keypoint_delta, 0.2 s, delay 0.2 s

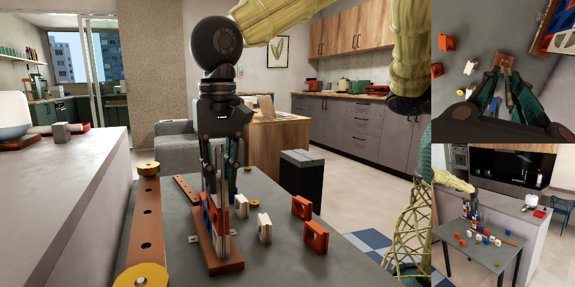R 2 171 418, 0 100 0, -97 0 -24, 22. Base. Camera 350, -1 24 97, 100 3 0

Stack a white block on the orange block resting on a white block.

R500510501517500505484500496 B500500500
